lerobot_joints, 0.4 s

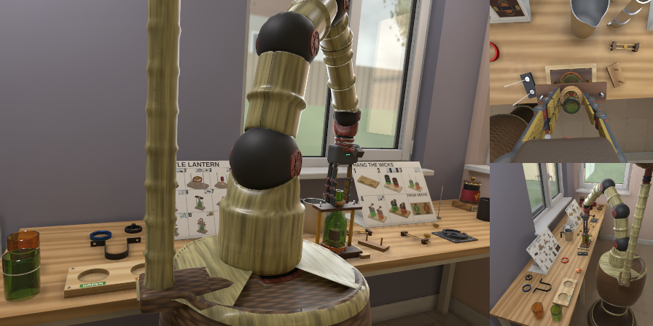R joints 48 16 30 87 0 47 -51, 422 -440 202, 0 0 -100, 4 -100 0, 48. Torso joints 202. Base. Camera -538 235 486, 93 -32 -16, -32 -95 6
{"j1.pos": 48.4, "j2.pos": 15.8, "j3.pos": 30.4, "j4.pos": 86.5, "j5.pos": 0.1, "j6.pos": 46.7, "j7.pos": -51.0, "grip.pos": 36, "t1.pos": 201.6, "forward.pos": 0.0, "left.pos": 0.0, "turn_left.pos": 0.0}

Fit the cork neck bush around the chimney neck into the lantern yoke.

{"j1.pos": 48.5, "j2.pos": 16.5, "j3.pos": 30.7, "j4.pos": 86.3, "j5.pos": 0.1, "j6.pos": 46.1, "j7.pos": -51.0, "grip.pos": 29, "t1.pos": 201.5, "forward.pos": 0.0, "left.pos": 0.0, "turn_left.pos": 0.0}
